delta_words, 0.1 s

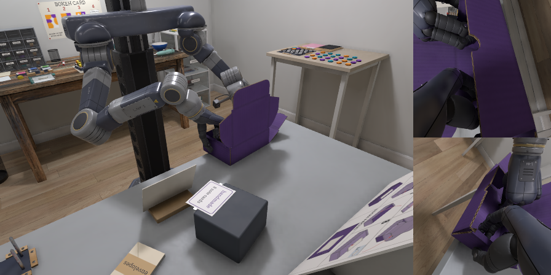R 2 443 708, 10 97 -24, 78 7 62, 15, tips 17 34 123, 23 64 124, 6 64 123, -10 41 60, -22 41 54. L 145 452 773, 60 75 -27, 39 3 92, 0, tips 17 -43 122, 23 -56 124, 9 -54 124, -10 -43 56, -22 -42 51. Base. Camera 473, -2 50 87, 100 5 0

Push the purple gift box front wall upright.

R near 1 tipaway 2 tipright 2 close 15t500517494i499491498m500495499r500501500l501500499 L left 1 down 8 away 1 tipaway 1t502475487i498511495m497513493r500500500l501501500 B500500500
